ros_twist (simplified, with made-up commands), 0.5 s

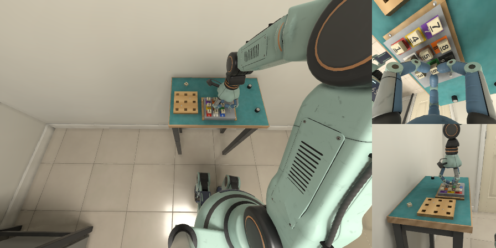R 421 78 839, -2 0 -100, 62 -79 -1, 17, tips 0 -17 132, 14 8 132, -14 8 132. Base. Camera 36 217 1429, 41 5 -91, 11 -99 0

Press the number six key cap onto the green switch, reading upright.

twist: {linear: {x: 0.001, y: 0.000, z: -0.023}, angular: {x: 0.00, y: 0.00, z: 0.00}}
gripper: {position: 0.002}
thumb: {thumb_x: 0.000, thumb_y: 0.000, thumb_z: 0.000}
index: {index_x: 0.000, index_y: 0.000, index_z: 0.000}
middle: {middle_x: 0.000, middle_y: 0.000, middle_z: 0.000}
cmd_vel: {linear: {x: 0.000, y: 0.000}, angular: {z: 0.000}}
